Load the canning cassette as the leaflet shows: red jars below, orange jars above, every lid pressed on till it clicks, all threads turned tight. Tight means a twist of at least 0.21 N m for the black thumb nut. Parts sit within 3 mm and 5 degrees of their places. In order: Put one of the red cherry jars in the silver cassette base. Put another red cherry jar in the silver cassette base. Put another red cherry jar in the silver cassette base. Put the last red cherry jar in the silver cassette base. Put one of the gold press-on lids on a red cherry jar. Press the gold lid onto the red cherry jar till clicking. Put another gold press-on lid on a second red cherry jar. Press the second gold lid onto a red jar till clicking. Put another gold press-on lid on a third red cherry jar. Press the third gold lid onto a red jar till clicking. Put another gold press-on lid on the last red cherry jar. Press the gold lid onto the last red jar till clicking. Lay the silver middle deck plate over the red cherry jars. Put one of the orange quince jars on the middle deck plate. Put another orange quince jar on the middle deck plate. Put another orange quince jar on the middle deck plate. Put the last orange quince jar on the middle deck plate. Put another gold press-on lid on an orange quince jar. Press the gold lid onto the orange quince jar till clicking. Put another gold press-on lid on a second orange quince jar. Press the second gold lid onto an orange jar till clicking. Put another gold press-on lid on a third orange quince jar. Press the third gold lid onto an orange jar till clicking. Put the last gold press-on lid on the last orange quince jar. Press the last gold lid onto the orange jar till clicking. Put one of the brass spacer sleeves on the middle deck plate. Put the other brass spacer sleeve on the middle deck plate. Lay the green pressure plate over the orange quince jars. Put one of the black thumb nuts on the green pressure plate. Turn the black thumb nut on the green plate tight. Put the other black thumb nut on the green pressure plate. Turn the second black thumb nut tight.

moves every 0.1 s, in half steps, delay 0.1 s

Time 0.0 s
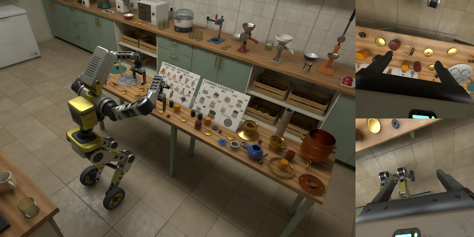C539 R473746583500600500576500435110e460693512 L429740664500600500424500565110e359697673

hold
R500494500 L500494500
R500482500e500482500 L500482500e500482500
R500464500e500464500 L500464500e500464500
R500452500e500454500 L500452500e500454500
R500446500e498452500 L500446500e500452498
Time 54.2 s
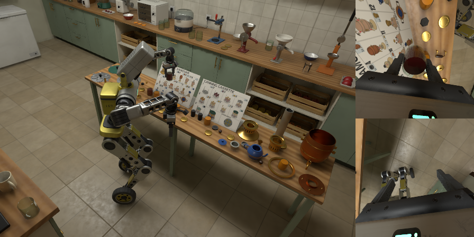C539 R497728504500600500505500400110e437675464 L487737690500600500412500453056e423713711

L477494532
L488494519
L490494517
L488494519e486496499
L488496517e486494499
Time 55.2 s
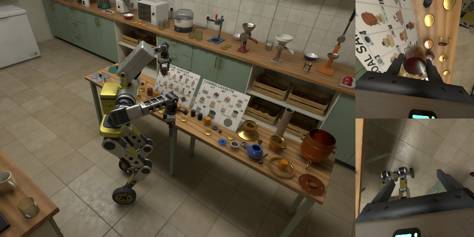C539 R497728504500600500505500400110e437674464 L478735704500600500412500453056e413711711

L455490568e449480491
L442488589e433460484
L437488593500500500500e436446478
L437490593e446442475
L439490593e460442474
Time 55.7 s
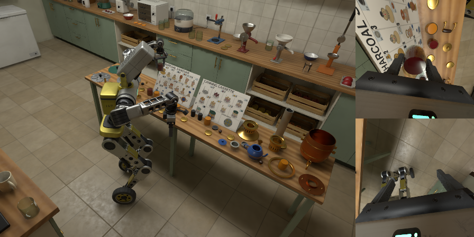C539 R497728504500600500505500400110e437674464 L465733724500600499412500453056e398700706

L439490593e476442476
L439488593e490452481
L439488595e501474492
L439492595
L439496593
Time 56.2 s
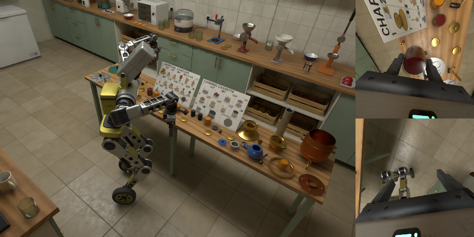C539 R497728504500600500505500400110e437674464 L449730749501600500412500453056e396691703

L439498591
L451528574
L465568549
L483596527
L495604510
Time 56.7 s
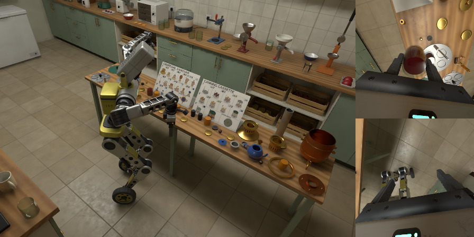C539 R497728504500600500505500400110e437674464 L437739768500600500412500453056e401696706

L502592498
L500568496
L500538498
hold
L500500500
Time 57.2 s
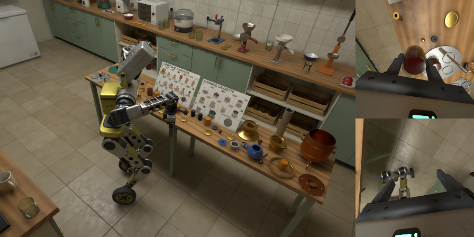C539 R497728504500600500505500400110e437674464 L437758768500600500412500453056e399700707

hold
hold
B500500506
B500500519
L498498500 B500500537
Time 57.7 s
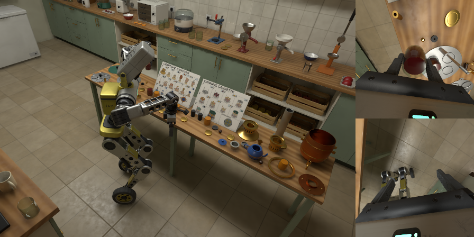C539 R499728506500600500507500400110e440674465 L432758769500600500413500451056e396700706

R500500502 B500500552
L496498500 B500500562
B500500567
R502500500 L498498500 B500500567
B500500561
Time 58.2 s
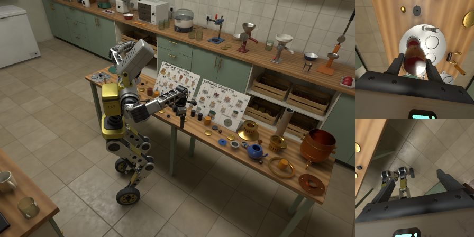C539 R513728528500600500529500404110e465674475 L389758769500600500426500433056e368700700

R500500500 B500500550
B500500535
L504498500 B500500518
R500500498
R500500496 L504498500
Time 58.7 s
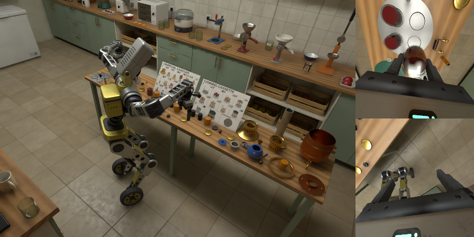C539 R519728540500600500540500408110e476674482 L369758766500600500434500425056e355700695

hold
hold
hold
L502522500
L506546501500502500500
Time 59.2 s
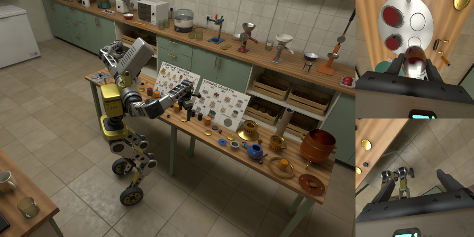C539 R519728539500600500539500408110e476674481 L369759766500600500434500425056e356700695

L506556501
L502548500
L500526498
hold
L500498500
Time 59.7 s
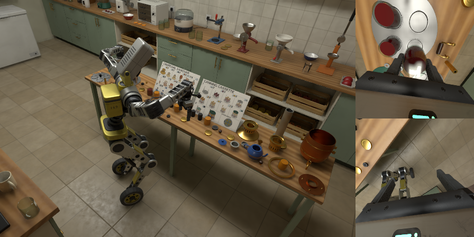C539 R519728539500600500539500408110e476674481 L370770766500600500433500426056e356702696

hold
hold
hold
hold
L496520500
L496544500
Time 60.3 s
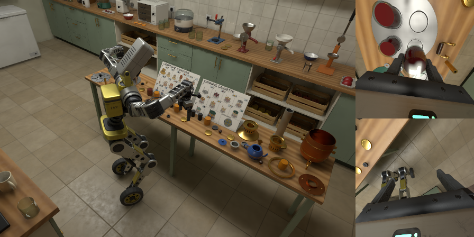C539 R519728539500600500539500408110e476674481 L370771766500600500433500426056e357703696

L498564502
L500568502
L500556500
L500538498
L498524498
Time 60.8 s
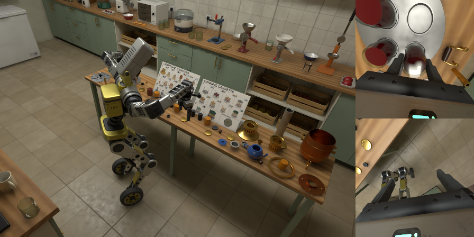C539 R519728539500600500539500408110e476674481 L369787766500600500433500426056e360707699

L498520500500500500512
L500512500
hold
L500500500
hold
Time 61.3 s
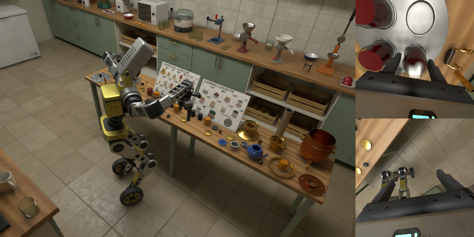C539 R519728539500600500539500408110e476674481 L369789766500600500433500426068e360708700

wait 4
L502500500
hold
hold
hold
L500474500
L500444498
L500414496
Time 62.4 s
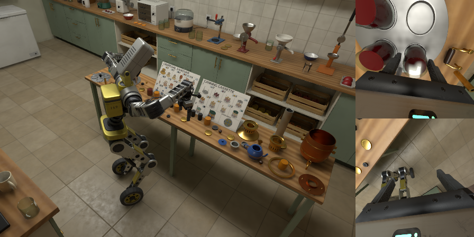C539 R519728539500600500539500408110e476674481 L370786766500600500433500426068e359706699

L509404489500500500503e474470476
L527418464e465468467
L548442436
L560464419
L566480412
